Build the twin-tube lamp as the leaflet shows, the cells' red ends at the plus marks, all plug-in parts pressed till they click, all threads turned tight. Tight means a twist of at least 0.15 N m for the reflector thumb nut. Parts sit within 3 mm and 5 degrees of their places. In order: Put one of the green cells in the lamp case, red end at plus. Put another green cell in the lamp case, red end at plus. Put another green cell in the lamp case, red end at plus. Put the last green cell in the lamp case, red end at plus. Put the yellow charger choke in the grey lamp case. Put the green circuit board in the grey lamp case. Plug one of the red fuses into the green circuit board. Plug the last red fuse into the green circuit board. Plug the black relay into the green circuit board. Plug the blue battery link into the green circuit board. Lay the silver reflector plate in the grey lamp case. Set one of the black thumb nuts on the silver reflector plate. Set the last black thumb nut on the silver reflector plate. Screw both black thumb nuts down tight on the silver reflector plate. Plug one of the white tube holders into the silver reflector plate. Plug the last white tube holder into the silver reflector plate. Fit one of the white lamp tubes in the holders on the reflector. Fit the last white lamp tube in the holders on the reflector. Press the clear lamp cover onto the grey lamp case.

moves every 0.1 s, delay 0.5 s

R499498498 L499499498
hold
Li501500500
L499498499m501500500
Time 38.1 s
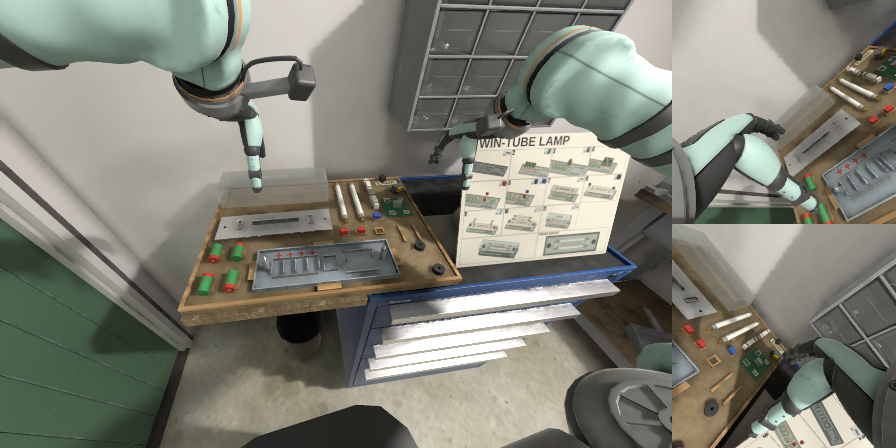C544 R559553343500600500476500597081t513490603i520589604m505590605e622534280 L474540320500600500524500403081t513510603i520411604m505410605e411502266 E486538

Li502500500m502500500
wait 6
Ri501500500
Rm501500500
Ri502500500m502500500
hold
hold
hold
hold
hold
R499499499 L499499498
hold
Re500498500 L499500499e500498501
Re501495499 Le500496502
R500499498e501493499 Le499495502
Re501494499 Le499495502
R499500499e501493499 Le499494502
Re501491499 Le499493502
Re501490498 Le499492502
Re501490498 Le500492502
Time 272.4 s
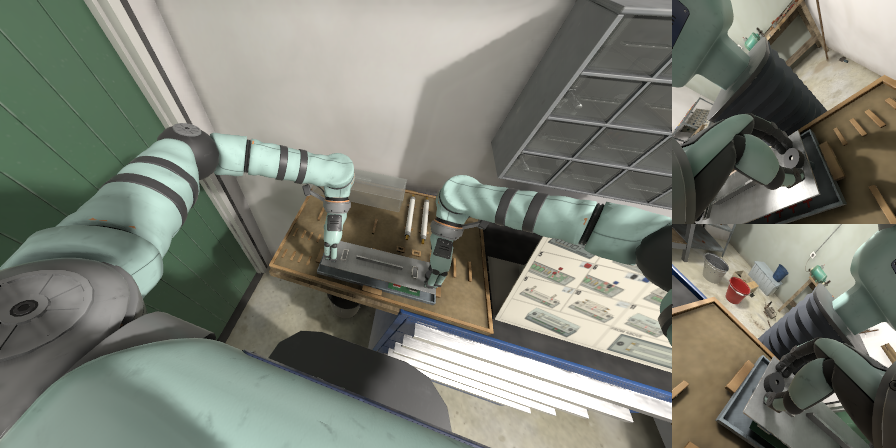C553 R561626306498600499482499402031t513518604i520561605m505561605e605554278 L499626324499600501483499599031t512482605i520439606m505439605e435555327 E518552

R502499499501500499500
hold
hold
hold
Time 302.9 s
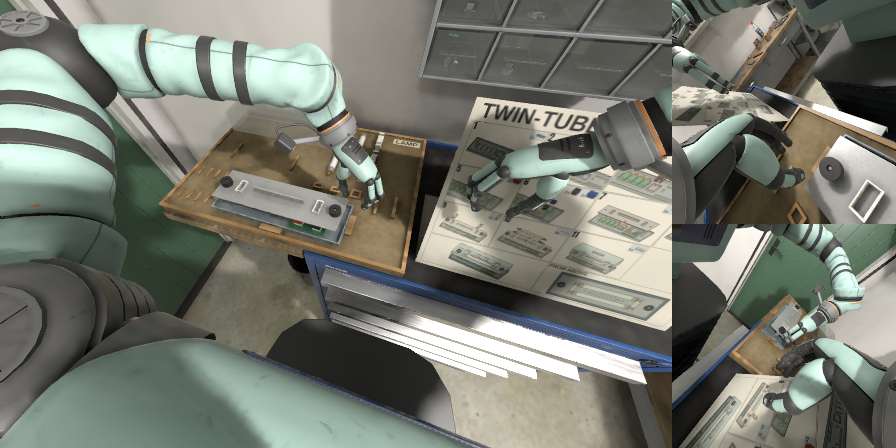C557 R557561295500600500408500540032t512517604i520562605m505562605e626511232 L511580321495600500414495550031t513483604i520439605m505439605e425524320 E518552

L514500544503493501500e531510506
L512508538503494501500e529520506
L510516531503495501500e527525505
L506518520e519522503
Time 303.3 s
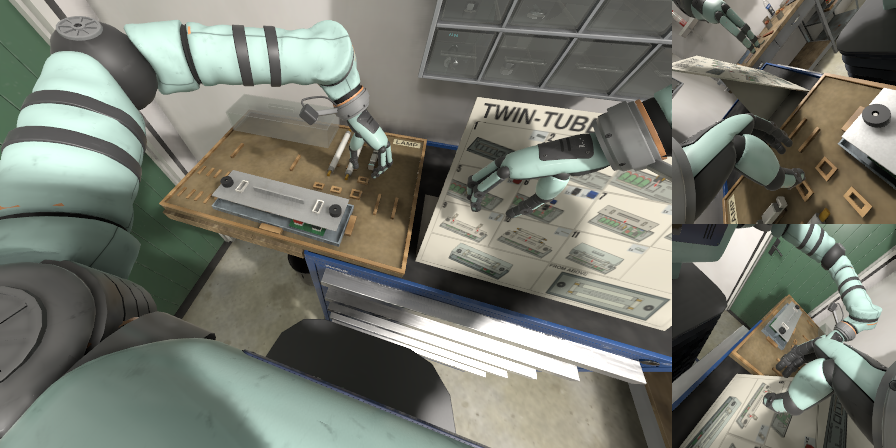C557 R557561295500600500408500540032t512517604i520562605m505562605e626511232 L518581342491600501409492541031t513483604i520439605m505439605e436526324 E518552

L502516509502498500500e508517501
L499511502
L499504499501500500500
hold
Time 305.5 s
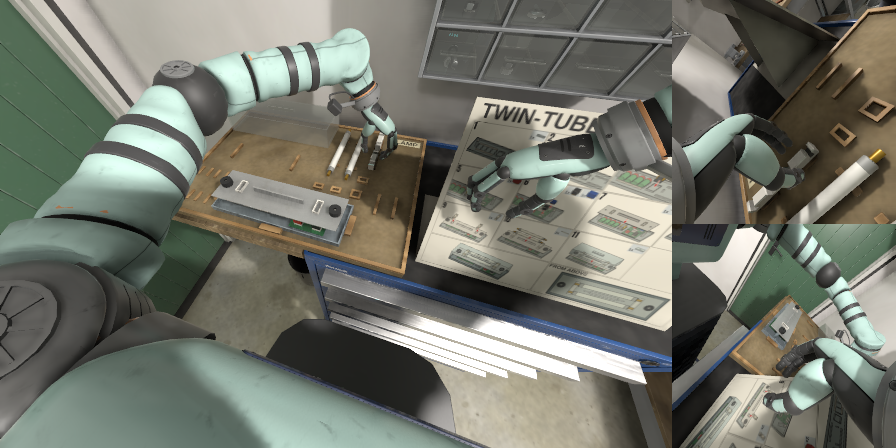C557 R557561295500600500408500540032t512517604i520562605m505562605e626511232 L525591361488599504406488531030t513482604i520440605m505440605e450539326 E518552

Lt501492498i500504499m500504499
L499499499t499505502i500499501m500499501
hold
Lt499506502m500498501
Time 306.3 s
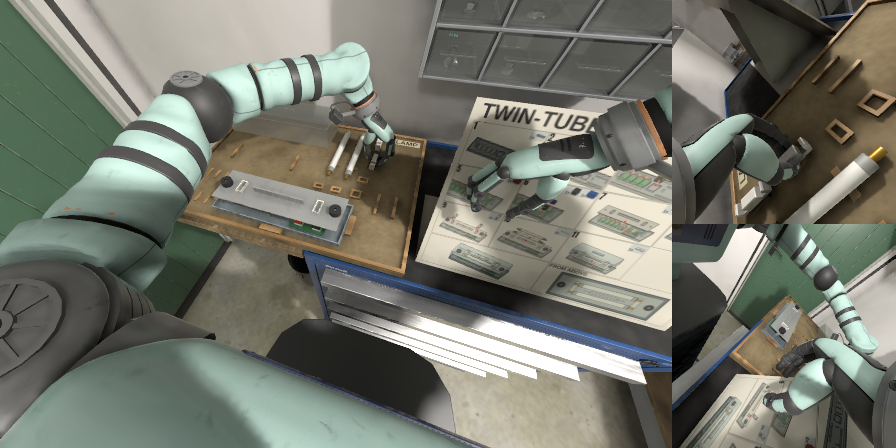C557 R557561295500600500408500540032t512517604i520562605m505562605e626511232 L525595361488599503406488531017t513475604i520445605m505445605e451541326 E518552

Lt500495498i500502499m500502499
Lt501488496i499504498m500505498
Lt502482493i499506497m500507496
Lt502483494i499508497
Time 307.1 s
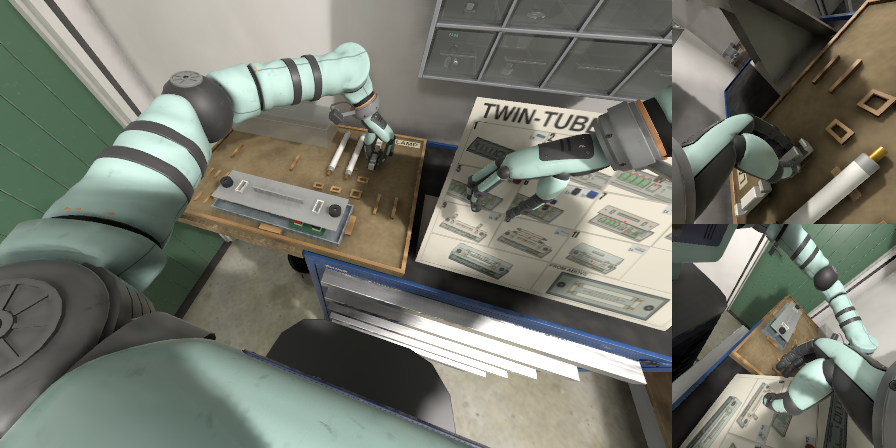C557 R557561295500600500408500540032t512517604i520562605m505562605e626511232 L525595361488599503406488531010t513471604i520449605m505449605e451541326 E518552

hold
L499492499
L499483499
L496470497
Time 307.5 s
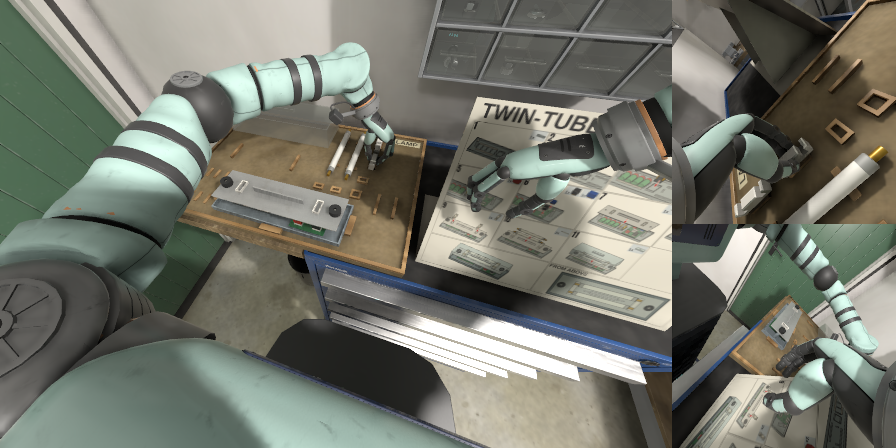C557 R557561295500600500408500540032t512517604i520562605m505562605e626511232 L525595361488599503406488531009t513471604i520449605m505449605e451541326 E518552

L490460495
L478461491e476476496
L465470486
L456483483
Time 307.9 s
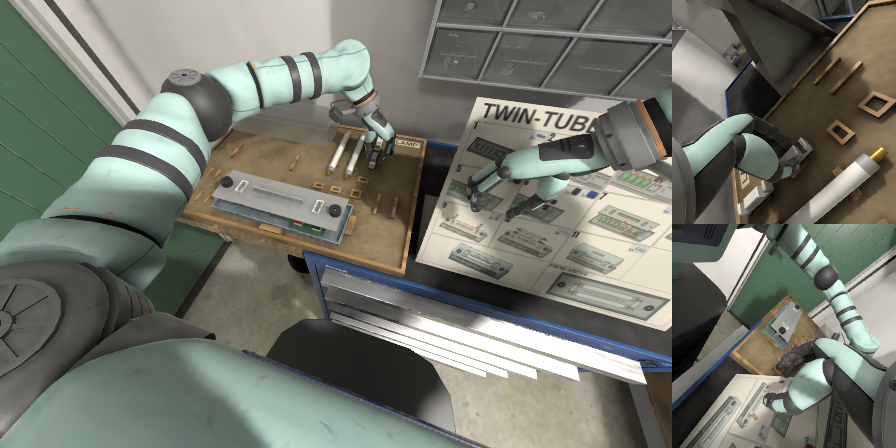C557 R557561295500600500408500540032t512517604i520562605m505562605e626511232 L525592361488599503406488531009t513471604i520449605m505449605e450539326 E518552

L451493482500501500500
L449498481
L449500480
L450500480498501501500
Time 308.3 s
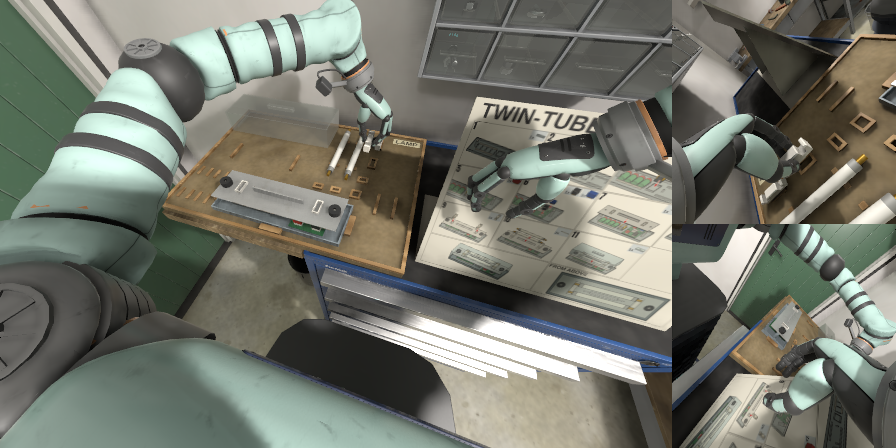C557 R557561295500600500408500540032t512517604i520562605m505562605e626511232 L516577358489599504406488531009t513471604i520449605m505449605e439530325 E518552

L450499481e460494476
L450499481
L451499480499501500500
L450500480
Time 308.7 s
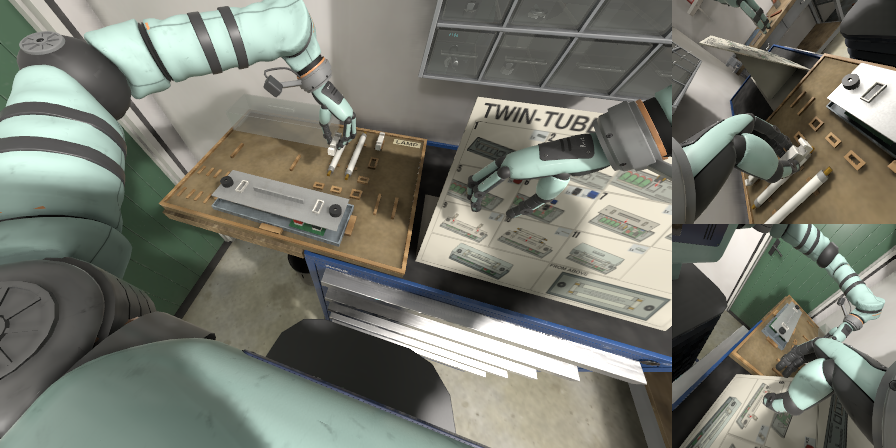C557 R557561295500600500408500540032t512517604i520562605m505562605e627511232 L495575350489599505406488531009t513471604i520449605m505449605e417528318 E518552

L450500481
L452502482
L457505483499501501500
L471510487
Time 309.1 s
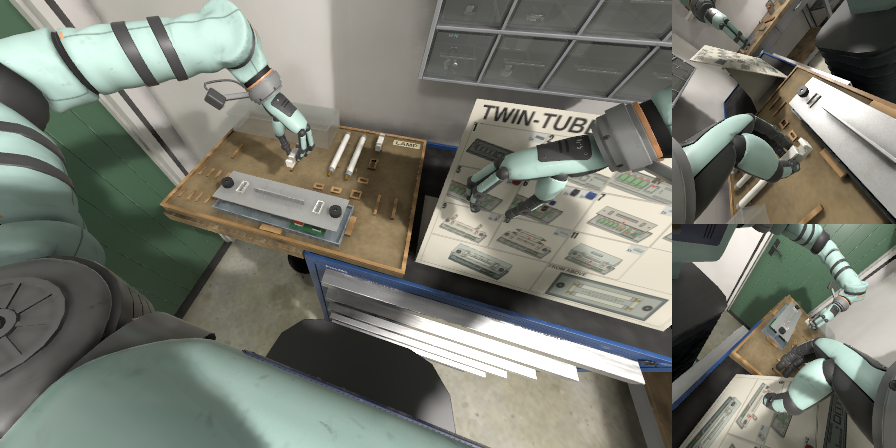C557 R557562295500600500408500540032t512517604i520562605m505562605e627511233 L473576342489599505406488533009t513471604i520449605m505449605e399526306 E518552

L485513493
L494510497
L498504499
L500500499
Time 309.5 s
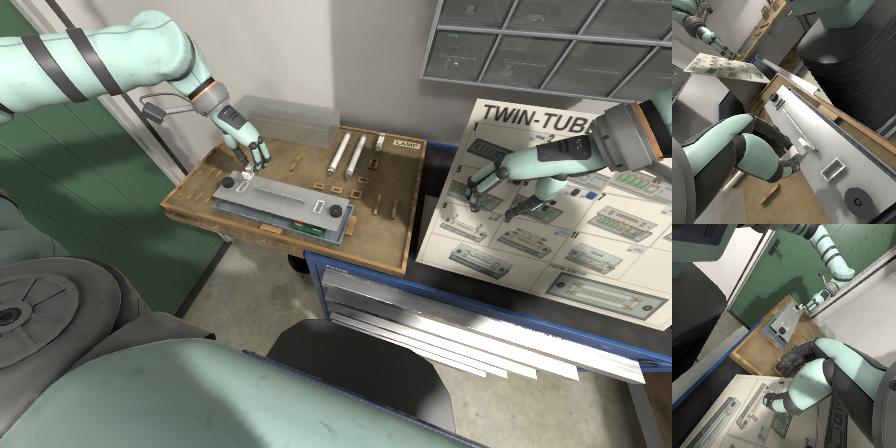C557 R557562295500600500408500540032t512517604i520562605m505562605e627511233 L452577335489599505406488533009t513471604i520449605m505449605e387524291 E518552

hold
hold
hold
hold
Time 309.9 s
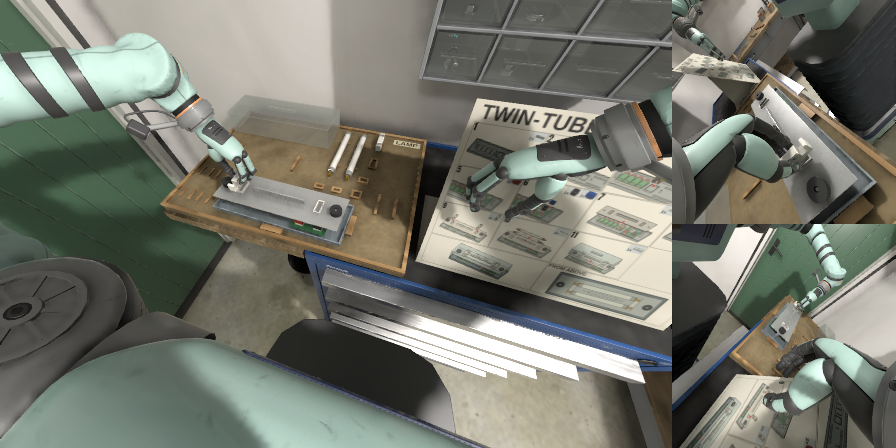C557 R557562295500600500408500540032t512517604i520562605m505562605e627511233 L448582333489599504407488534009t513471604i520449605m505449605e385524288 E518552

hold
hold
hold
L501499499
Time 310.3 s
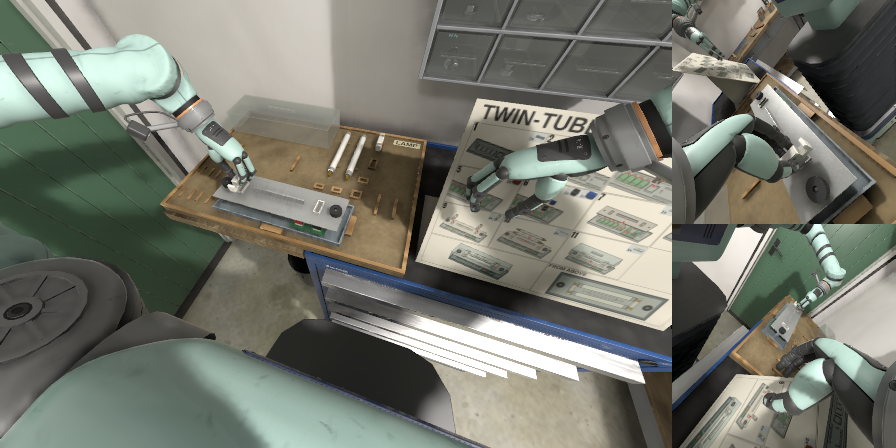C557 R557562295500600500408500540032t512517604i520562605m505562605e627511233 L448582333489599504407488534009t513471604i520449605m505449605e385524288 E518552

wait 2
L500500499498501496500t500485495
L499503500495501493500
L498504500
L499504499
L500503498
hold
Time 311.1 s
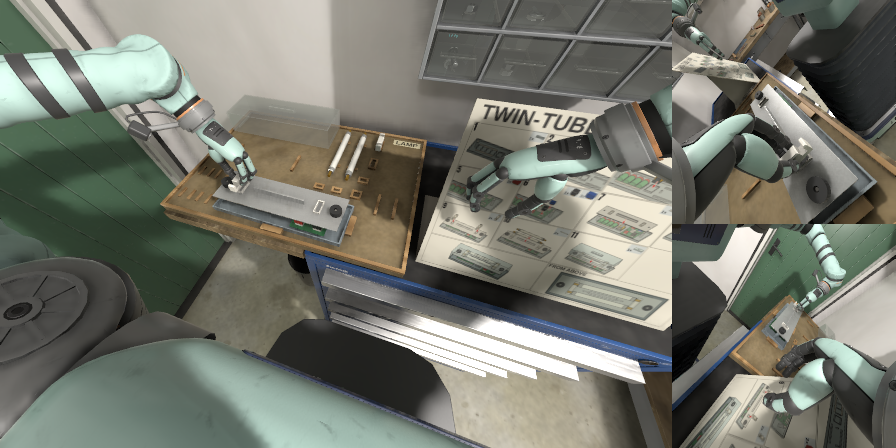C557 R557562295500600500408500540032t512517604i520562605m505562605e627511233 L448582333491600502407491534009t513471604i520449605m505449605e385524289 E518552

hold
L500501499t502484494
hold
hold
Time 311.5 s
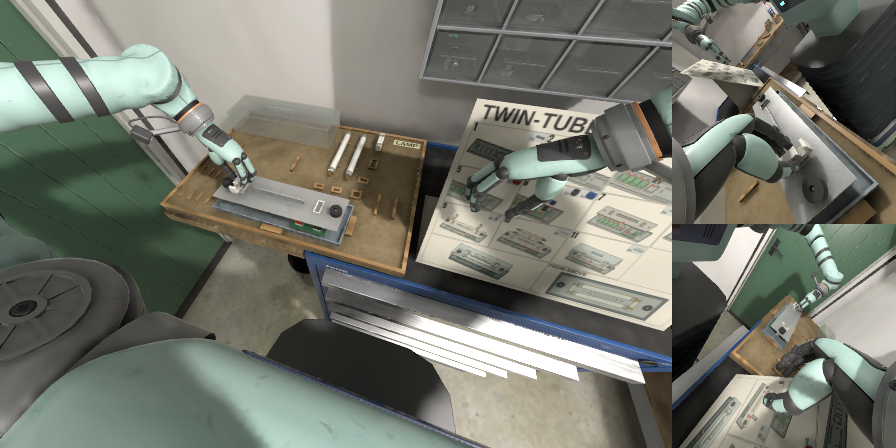C557 R557562295500600500408500540032t512517604i520562605m505562605e627511233 L448584334495600499406495535009t512471604i519450605m505450605e385525289 E518552

L500504498t503482494i499510497
L500507498t503481493i499510496m500509497
L500508499t503480493
L500508500i498510496
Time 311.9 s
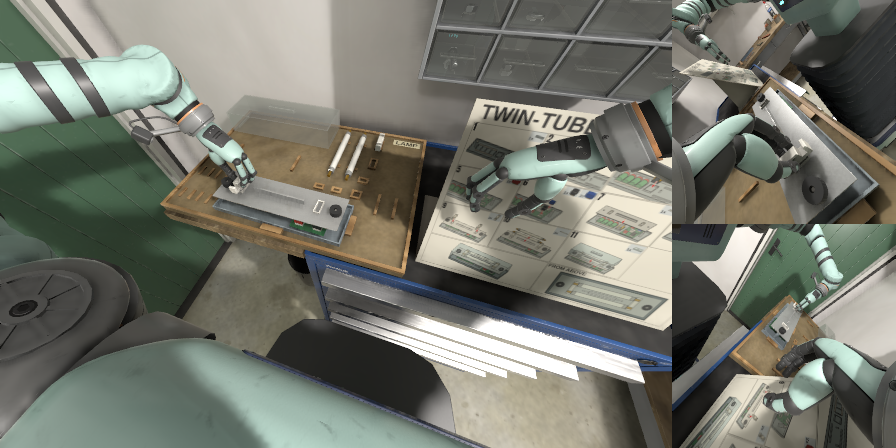C557 R557562295500600500408500540032t512517604i520562605m505562605e627511233 L448584334495600499406495535009t512471604i519450605m504450605e385525289 E518552

L500508500t502480492
Lt502479492i498509497m500508497
L499507500
hold
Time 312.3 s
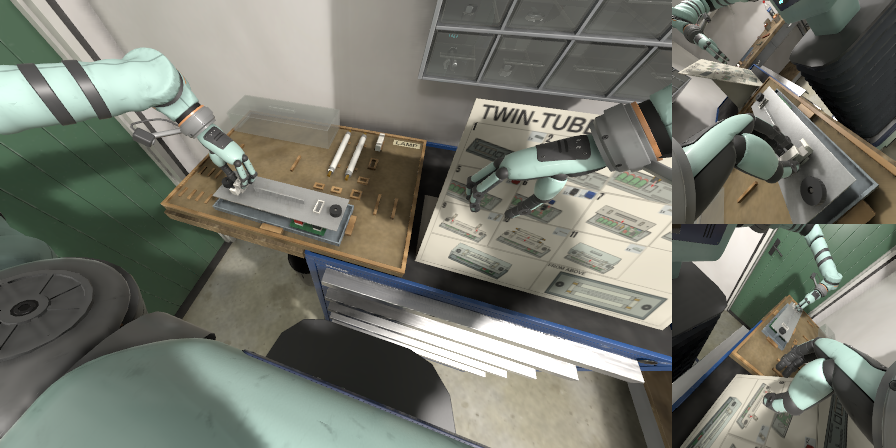C557 R557562296500600500408500540032t512517604i520562605m505562605e627511234 L448585334495600500406495535008t513472604i520451605m505451604e385526290 E518552

L499503500
L499500500
L499499500
L499497499
L500496499
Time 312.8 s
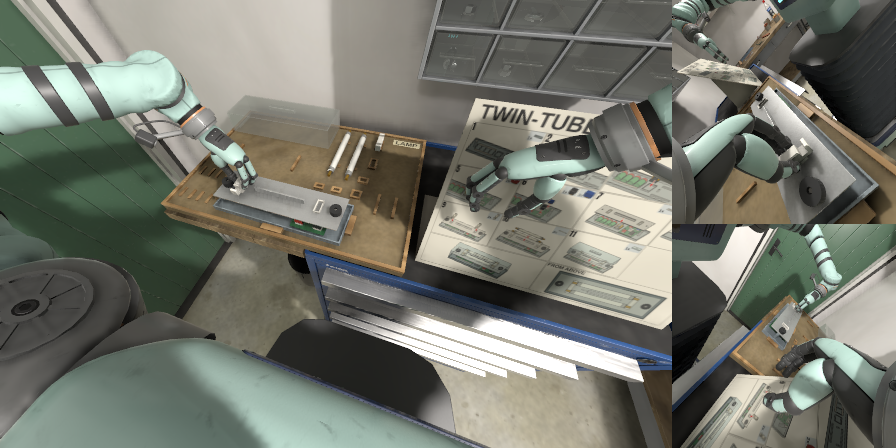C557 R558562296500600500408500540032t512517604i520562605m505562605e626511234 L448585334495600500406495535008t513472604i520451605m505451604e385526290 E518552

hold
Li498510496m499510495
hold
hold
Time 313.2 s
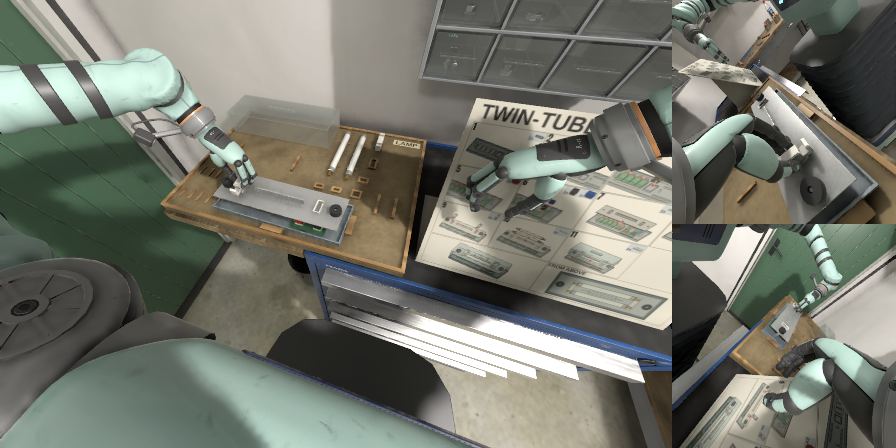C557 R558562296500600500408500540032t512517604i520562605m505562605e627511233 L448585334495600499406495535009t513471604i520450605m505450605e385525289 E518552

L500501499t502479492i498511496
L500505499t502478491
L500507499m500510495
L499508499
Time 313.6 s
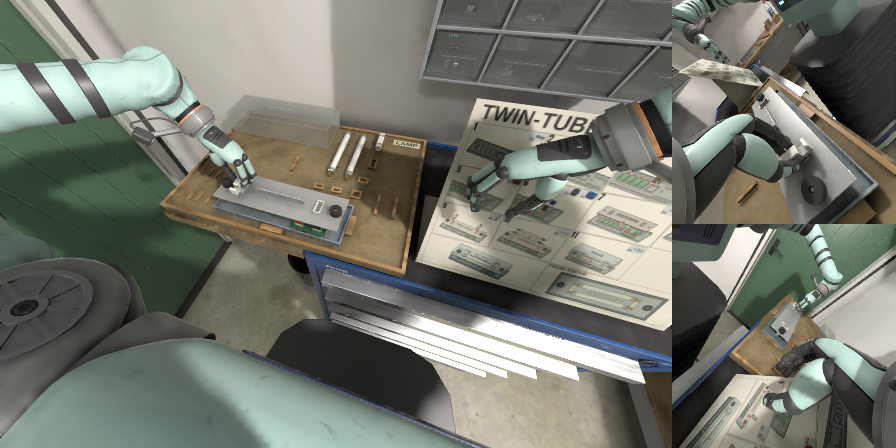C557 R557562295500600500408500540032t512517604i520562605m505562605e627511233 L448584333495600499406495535009t513471604i520450605m505450605e385525289 E518552

L499508500
L500508500
hold
Li499509496m499507497
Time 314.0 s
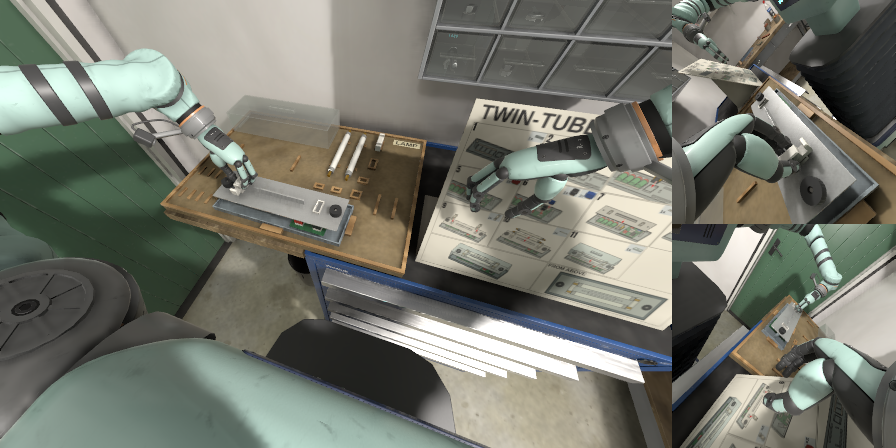C557 R557562296500600500408500540032t512517604i520562605m505562605e627511233 L448585334495600500406495535008t513472604i519451605m505451604e385526290 E518552

L499502499
L499498499
L499496500
L499494499500500499500
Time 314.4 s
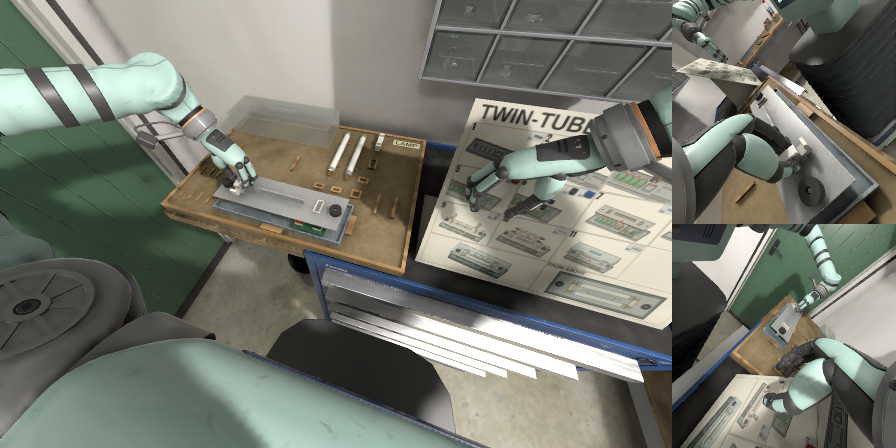C557 R558562296500600500408500540032t512517604i520562605m505562605e626511234 L448586334495600500406495535008t513473605i519452605m505452603e385526290 E518552

L500494499m500509496
hold
hold
L500498499
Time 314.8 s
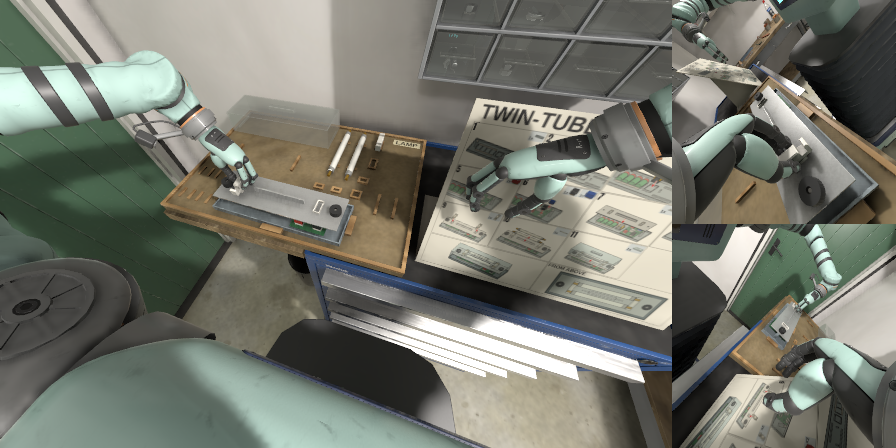C557 R557562296500600500408500540032t512517604i520562605m505562605e627511233 L448585333495600499406495535008t513472605i520451605m505451604e385526289 E518552

hold
hold
L500497498
L500496498
